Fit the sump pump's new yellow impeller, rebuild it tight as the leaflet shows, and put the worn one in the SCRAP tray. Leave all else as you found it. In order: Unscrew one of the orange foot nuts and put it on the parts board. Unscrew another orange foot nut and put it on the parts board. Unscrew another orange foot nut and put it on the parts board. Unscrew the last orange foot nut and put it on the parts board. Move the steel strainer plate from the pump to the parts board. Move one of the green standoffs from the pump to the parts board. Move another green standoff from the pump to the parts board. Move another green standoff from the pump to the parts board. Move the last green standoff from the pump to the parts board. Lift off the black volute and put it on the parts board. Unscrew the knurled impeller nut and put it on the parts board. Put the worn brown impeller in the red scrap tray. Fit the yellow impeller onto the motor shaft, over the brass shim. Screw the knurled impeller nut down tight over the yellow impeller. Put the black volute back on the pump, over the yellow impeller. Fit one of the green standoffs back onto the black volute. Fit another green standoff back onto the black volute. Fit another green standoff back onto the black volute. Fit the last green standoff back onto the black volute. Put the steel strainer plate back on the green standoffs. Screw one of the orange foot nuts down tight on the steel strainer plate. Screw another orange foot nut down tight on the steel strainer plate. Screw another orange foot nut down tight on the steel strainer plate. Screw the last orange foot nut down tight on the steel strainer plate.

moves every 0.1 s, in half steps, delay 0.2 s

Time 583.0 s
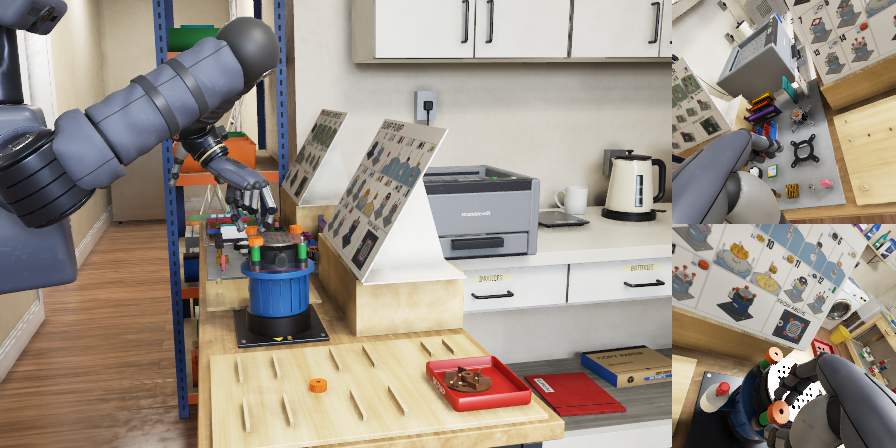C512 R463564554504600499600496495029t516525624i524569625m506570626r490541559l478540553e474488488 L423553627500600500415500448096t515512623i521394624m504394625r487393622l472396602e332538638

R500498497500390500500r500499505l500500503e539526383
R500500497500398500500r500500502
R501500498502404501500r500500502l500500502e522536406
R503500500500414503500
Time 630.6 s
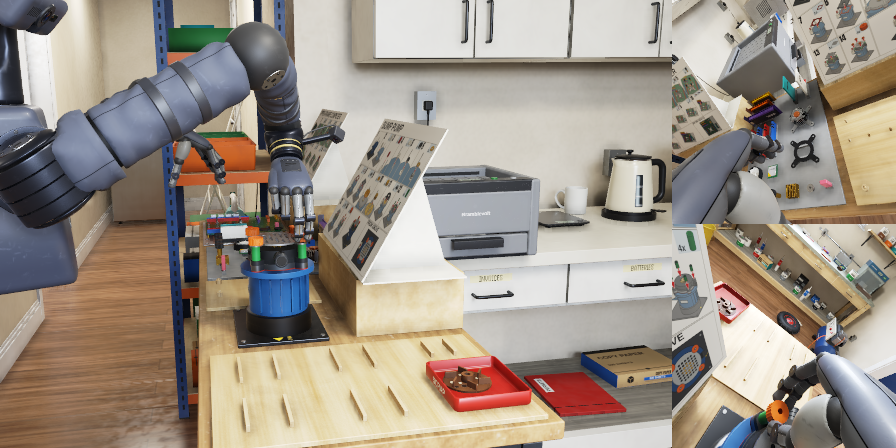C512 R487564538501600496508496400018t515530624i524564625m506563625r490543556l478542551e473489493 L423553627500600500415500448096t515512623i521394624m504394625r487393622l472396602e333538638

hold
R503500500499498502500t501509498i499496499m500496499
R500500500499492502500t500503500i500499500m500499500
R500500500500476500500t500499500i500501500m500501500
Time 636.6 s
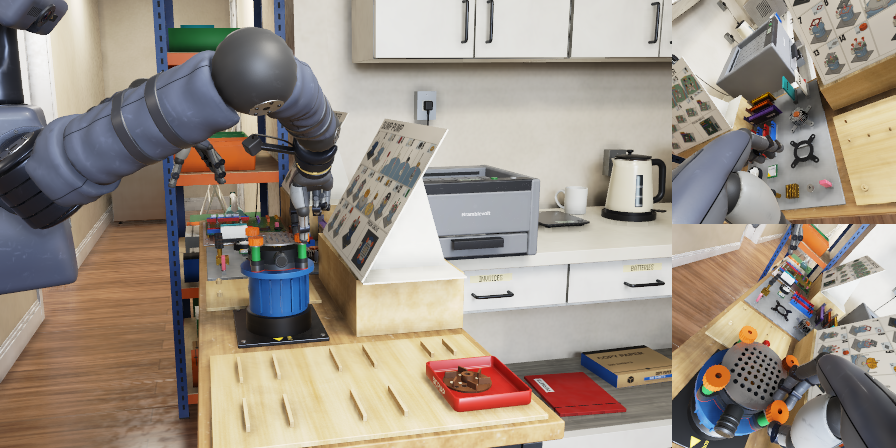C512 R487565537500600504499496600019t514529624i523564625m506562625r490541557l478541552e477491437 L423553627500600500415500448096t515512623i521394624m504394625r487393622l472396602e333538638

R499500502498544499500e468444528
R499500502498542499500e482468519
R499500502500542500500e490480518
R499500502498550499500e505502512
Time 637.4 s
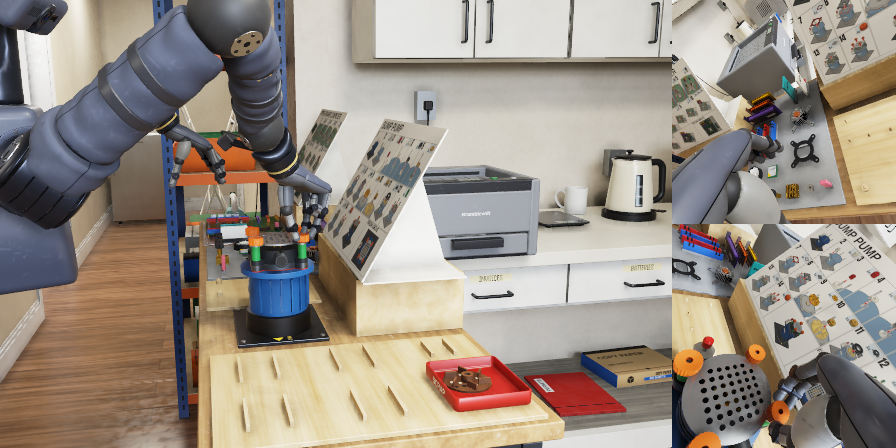C512 R487565537502600503572497570018t513530624i523564625m506563625r490542556l478542551e474483445 L423553627500600500415500448096t515512623i521394624m504394625r487393622l472396602e333538638

R500500503498610499500
R502500504498614499500
R502500504497614497500e482488621
R500500503497612497500
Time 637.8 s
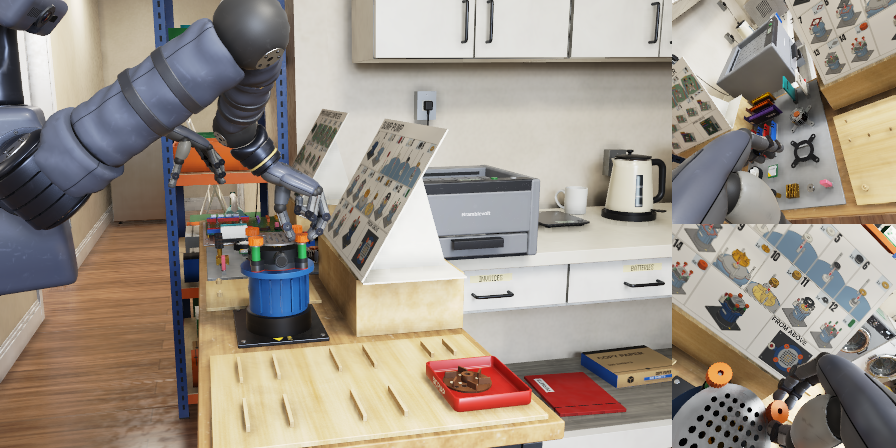C512 R487565537503600501600497497018t514530624i523564625m506563625r490543556l478542551e476483466 L423553627500600500415500448096t515512623i521394624m504394625r487393622l472396602e333538638

R502500501498612499500e484512594
R503500503497614500500
R502500501497614500500
R502500501497614500500e499532551
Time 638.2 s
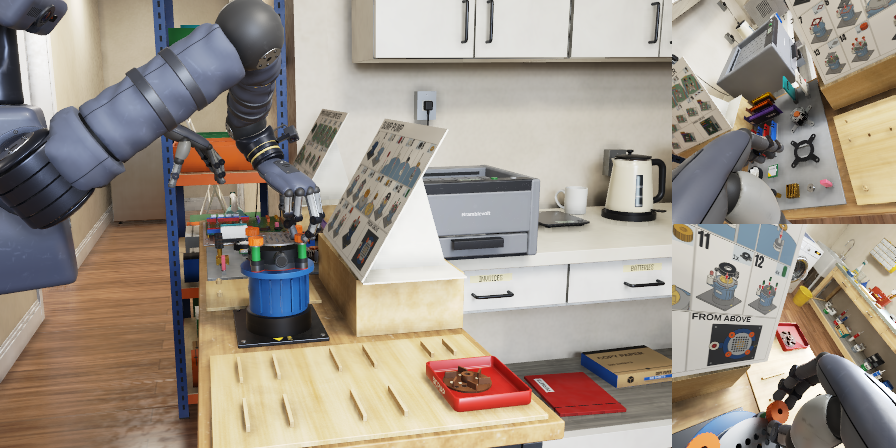C512 R487565537503600498563497423018t514530624i523564625m506563625r490543556l478542551e473485486 L423553627500600500415500448096t515512623i521394624m504394625r487393622l472396602e333538638

R502500501499588502500e493514536
R502500501499542502500
hold
hold
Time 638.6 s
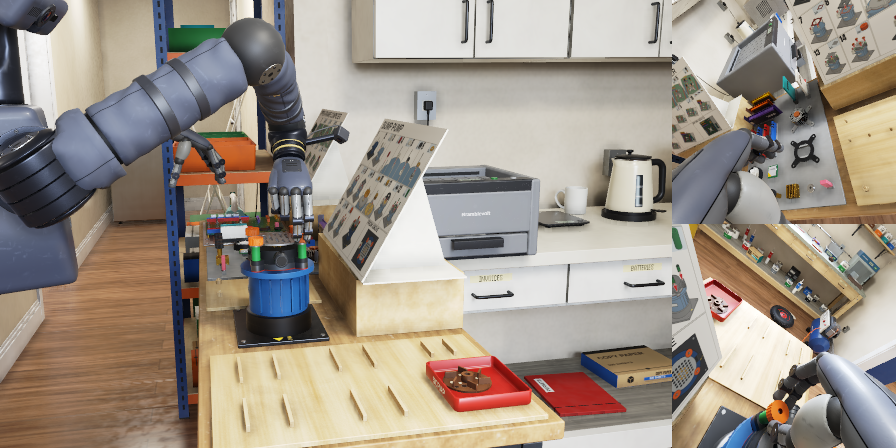C512 R487565538501600497507496400018t514530624i523564625m506563625r490543556l478542551e473489493 L423553627500600500415500448096t515512623i521394624m504394625r487393622l472396602e333538638

hold
R500500500500496500500t501506498i500497499m500497499
R500500500500492500500t500499500i500499500m500499500
R500500500500476500500t500498500i500501500m500501500
R500500500500452500500t500497500i500503500m500503500
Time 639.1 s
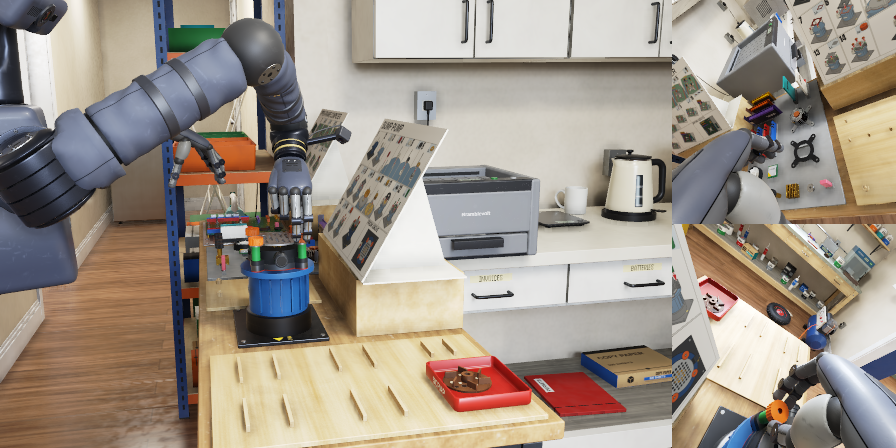C512 R487565538501600496510496401020t515529624i524565625m506563625r490543556l478542551e473489493 L423553627500600500415500448096t515512623i521394624m504394625r487393622l472396602e333538638

R500500500500422500500t500497500i500504500m500504500e494474476
R500500500498400499500t500497500m500504500
R498498499498390499500t500497500i499500500
R500498497500388500500t500497500i500499500m500502500r500499501l500499501e507476427
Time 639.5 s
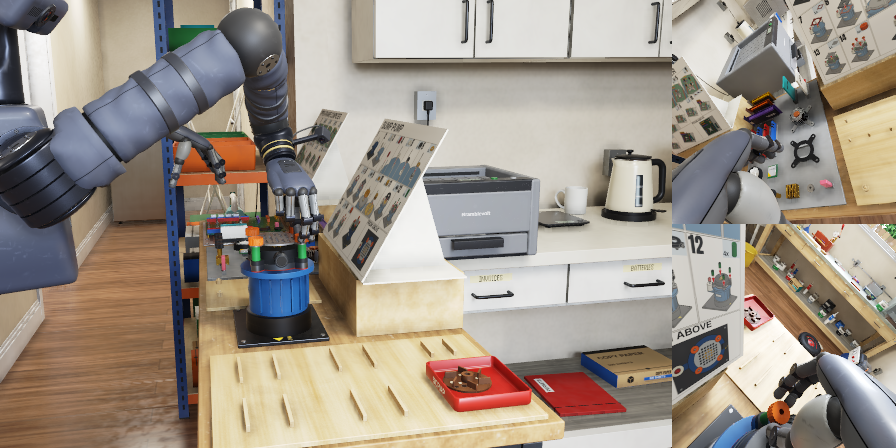C512 R487565538503600497560496420027t515526624i524568625m505567626r490543556l478542551e472484488 L423553627500600500415500448096t515512623i521394624m504394625r487393622l472396602e333538638

R500500497500388500500i500499500r500500503
R500500497500388500500t500499500i500501500r500499504l501497503e517498399
R498500499500390500500m501500500l501498506
R498500499502390501500t500501500r500497504l500500504e531546374
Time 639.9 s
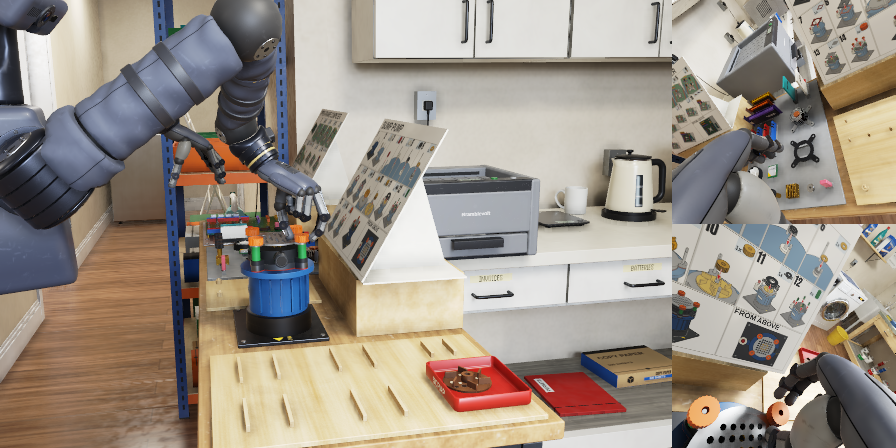C512 R487565538504600499600496494030t515523624i523568625m505569626r490542559l478541552e474481469 L423553627500600500415500448096t515512623i521394624m504394625r487393622l472396602e333538638

R501500498502394501500r500498504l500500503
R504500495500400500500l501499503
R503500497500414500500i501501501r500500502
R503500500502428501500r500500502
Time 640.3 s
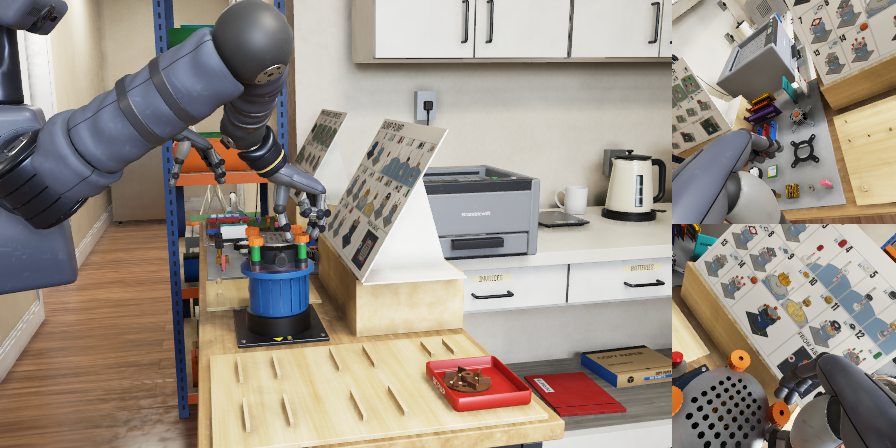C512 R487565537503600502573496568030t515524624i523569625m506569626r490540564l478539558e479491444 L423553627500600500415500448096t515512623i521394624m504394625r487393622l472396602e333538638

R503502500502434501500
R504500501502436501500r500501501e507538470
R504500501502438501500e518564479
R503500500500436500500e524582487
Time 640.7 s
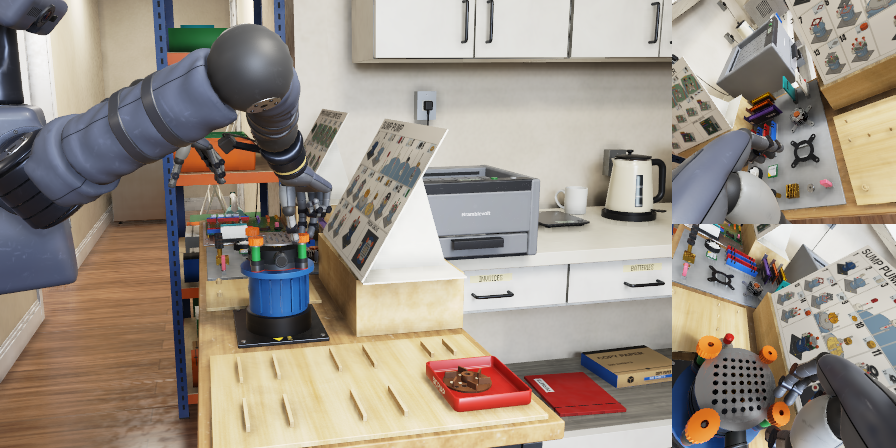C512 R487565538502600503528496596030t515524624i524570626m506569626r490540565l479539559e479498434 L423553627500600500415500448096t515512623i521394624m504394625r487393622l472396602e333538638

R501502498500434500500e524584499
R501502498500426500500e524586518
R501502498500414500500e525578539
R502500501500404500500
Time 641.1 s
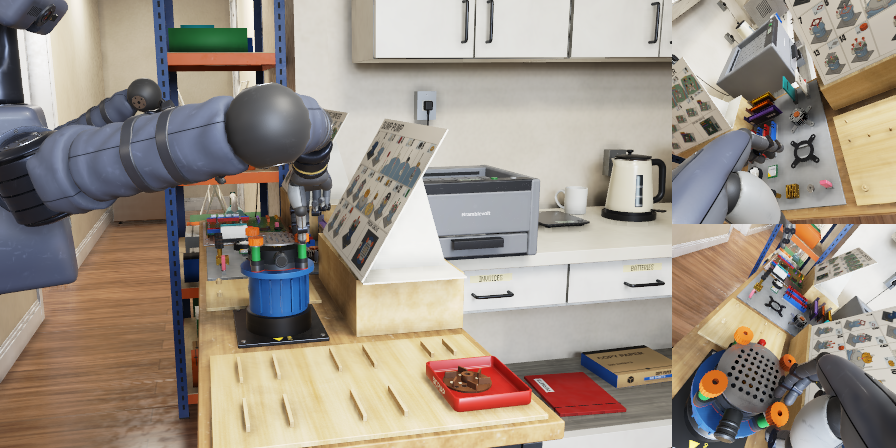C512 R487565537499600504478496597030t515524624i524570626m506569626r490540566l479539559e485516434 L423553627500600500415500448096t515512623i521394624m504394625r487393622l472396602e333538638

R502500501500396500500
R500500503500390500500
R497500503498386499500e511502614
R499500502498386499500e503486620
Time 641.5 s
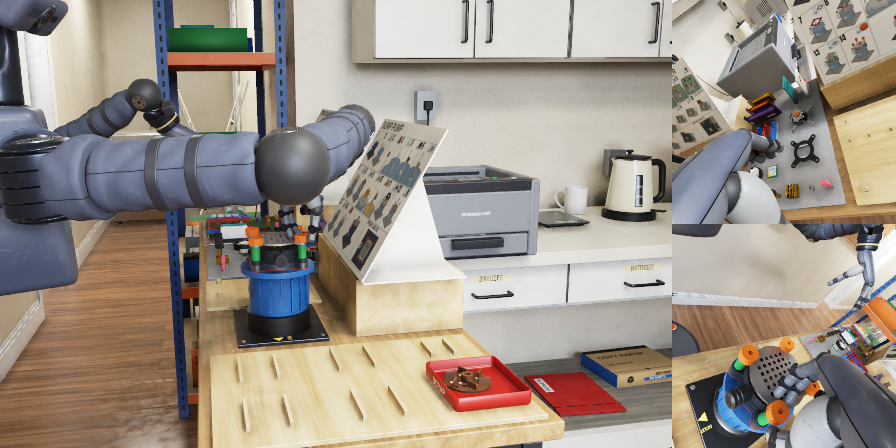C512 R487565537496600503416495554030t515524624i524570626m506569626r490540566l479539559e490525451 L423553627500600500415500448096t515512623i521394624m504394625r487393622l472396602e333538638

R500498503498386499500
R500500503498388496500e484468602
R499500502498392496500e476432590
R500498500498394496500e465404578
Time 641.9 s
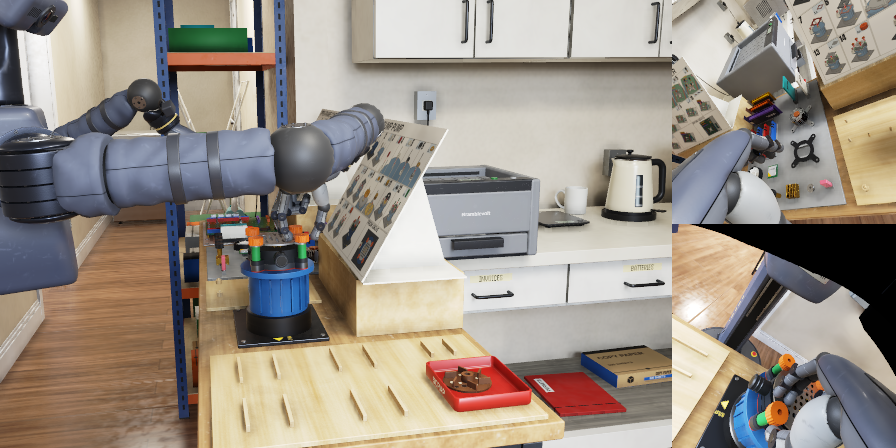C512 R487565538495600500404495472030t515524624i524570626m506569626r490540566l479539559e489522475 L423553627500600500415500448096t515512623i521394624m504394625r487393622l472396602e333538638

R500496500498392496500e457402569
R501496498498400496500e461424549
R501498498497440497500
hold
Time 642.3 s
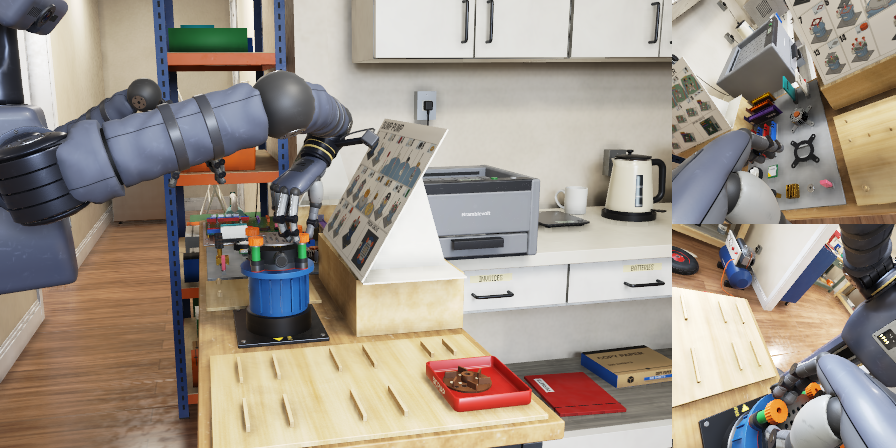C512 R486565538498600497452496412030t515524624i524570626m506569626r490540566l479539559e481504489 L423553627500600500415500448096t515512623i521394624m504394625r487393622l472396602e333538638

R504500498500498500500
hold
hold
Rt500505500i500493500m500494500
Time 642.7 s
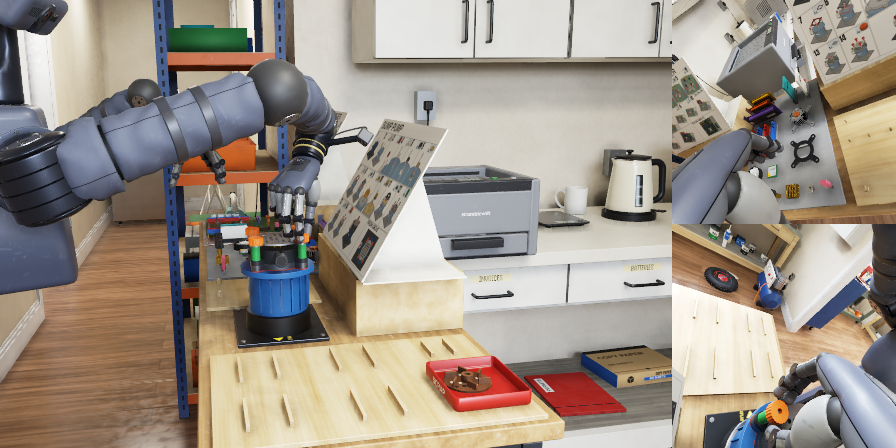C512 R487565537498600496460496408030t515524624i524570626m506569626r490540566l479539559e481503490 L423553627500600500415500448096t515512623i521394624m504394625r487393622l472396602e333538638

R498500499501502498500
R501500498501504498500t500505500i499492499m500494500
R501500498500508500500t500502500i499497499m500494500
R500500500500526500500i499497499m500498499e501500498
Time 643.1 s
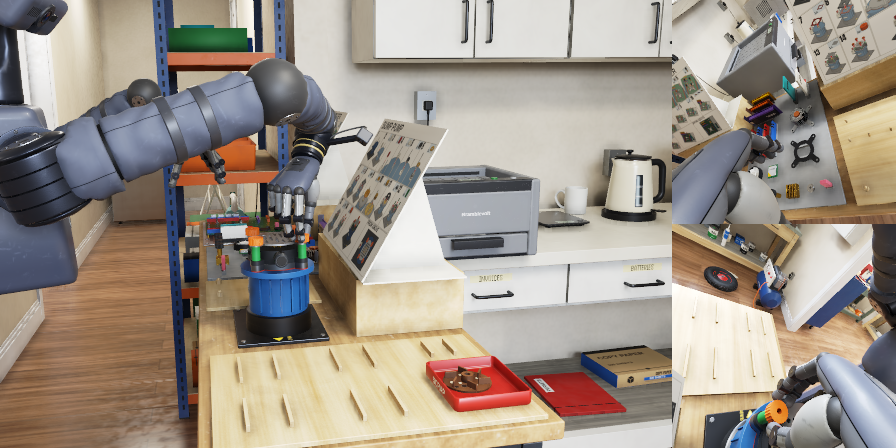C512 R487564537499600497459497409021t515528625i524564626m506564626r490540566l479539559e481503489 L423553627500600500415500448096t515512623i521394624m504394625r487393622l472396602e333538638

R500500500500548500500t501507498i499495499m500497498r500500499l500501499
R500500500500576500500t502512497i499493498m499496497r500500497l500500498e512508473
R500500500500600500500t502513497i499492498m499494498l501500497
R501500498502610501500t502512497r500500497l501501497e521504432
